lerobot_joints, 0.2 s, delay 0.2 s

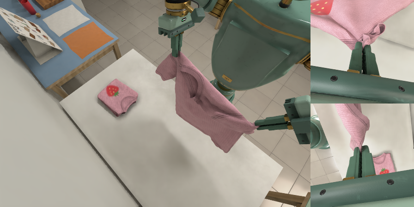R joints 127 36 -87 85 -103 117 -73, 480 -149 558, 18 25 -95, 98 -5 17, 3. L joints 116 59 -82 108 -94 85 -164, 477 193 505, 37 -51 -77, 31 86 -42, 4. Torso joints 400. Base. Camera 786 67 948, -28 -31 -91, -71 71 -2
{"right_j1.pos": 127.2, "right_j2.pos": 35.7, "right_j3.pos": -87.0, "right_j4.pos": 84.6, "right_j5.pos": -103.2, "right_j6.pos": 117.4, "right_j7.pos": -72.7, "right_grip.pos": 2, "left_j1.pos": 116.1, "left_j2.pos": 59.1, "left_j3.pos": -82.3, "left_j4.pos": 107.7, "left_j5.pos": -94.5, "left_j6.pos": 85.3, "left_j7.pos": -164.2, "left_grip.pos": 3, "t1.pos": 400.5, "forward.pos": 0.0, "left.pos": 0.0, "turn_left.pos": 0.0}

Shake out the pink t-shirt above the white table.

{"right_j1.pos": 128.3, "right_j2.pos": 33.8, "right_j3.pos": -87.2, "right_j4.pos": 83.4, "right_j5.pos": -103.3, "right_j6.pos": 118.4, "right_j7.pos": -72.1, "right_grip.pos": 3, "left_j1.pos": 114.2, "left_j2.pos": 60.1, "left_j3.pos": -82.9, "left_j4.pos": 110.5, "left_j5.pos": -96.7, "left_j6.pos": 82.8, "left_j7.pos": -159.6, "left_grip.pos": 1, "t1.pos": 400.5, "forward.pos": 0.0, "left.pos": 0.0, "turn_left.pos": 0.0}
